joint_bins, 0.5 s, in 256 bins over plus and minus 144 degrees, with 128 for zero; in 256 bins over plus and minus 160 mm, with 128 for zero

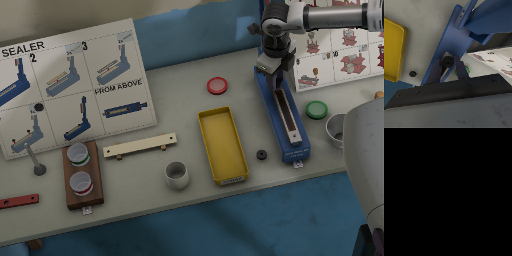R joints 30 97 -100 97 -84 80 25, 745 162 94, 0 0 -100, 65 -76 0, 32. Torso joints 657. Camera -313 453 1384, 60 -3 -80, -19 -98 -10

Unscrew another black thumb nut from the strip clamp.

128 128 128 128 128 128 127 0 128
